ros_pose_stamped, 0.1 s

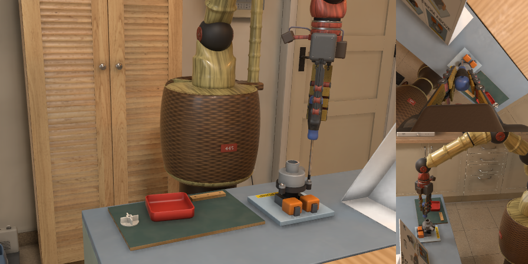R 695 1 240, -2 -1 -100, 79 -62 -1, 30. Base. Camera 1520 -568 445, -91 32 -26, 32 95 2
pose: {position: {x: 0.6946, y: 0.0011, z: 0.2396}, orientation: {x: -0.900, y: -0.436, z: 0.012, w: 0.000}}
gripper: {position: 0.0304}
base: {forward: 0.0000, left: 0.0000, turn_left: 0.000}

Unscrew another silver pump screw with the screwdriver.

pose: {position: {x: 0.6922, y: 0.0022, z: 0.2369}, orientation: {x: -0.759, y: -0.651, z: 0.008, w: -0.002}}
gripper: {position: 0.0210}
base: {forward: 0.0002, left: -0.0001, turn_left: 0.000}
